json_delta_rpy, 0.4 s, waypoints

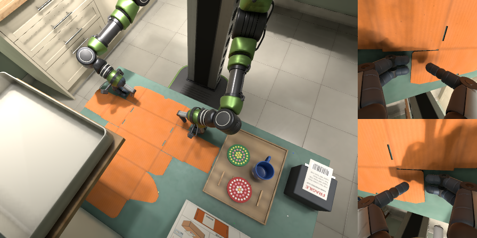R 496 -141 8, 0 34 -94, 0 -94 -34, 30, tips 0 -24 129, 12 23 131, -12 23 131. L 498 177 9, 0 -35 -94, 0 -94 35, 30, tips 0 24 129, 12 -23 130, -12 -23 130. Base. Camera 765 316 753, -33 -23 -91, -48 88 -5

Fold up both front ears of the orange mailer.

{"right": {"position": {"x": -0.3, "y": 0.1, "z": -3.4}, "rotation": {"roll": -0.2, "pitch": -0.1, "yaw": -0.1}, "thumb": {"thumb_x": 0.0, "thumb_y": 0.0, "thumb_z": -0.2}, "index": {"index_x": 0.0, "index_y": 0.0, "index_z": -0.4}, "middle": {"middle_x": 0.0, "middle_y": 0.0, "middle_z": -0.4}}, "left": {"position": {"x": -0.4, "y": -0.8, "z": -3.8}, "rotation": {"roll": 0.2, "pitch": -0.1, "yaw": 0.0}, "thumb": {"thumb_x": 0.0, "thumb_y": 0.1, "thumb_z": -0.3}, "index": {"index_x": 0.0, "index_y": -0.3, "index_z": 0.1}, "middle": {"middle_x": 0.0, "middle_y": -0.8, "middle_z": 0.9}}}
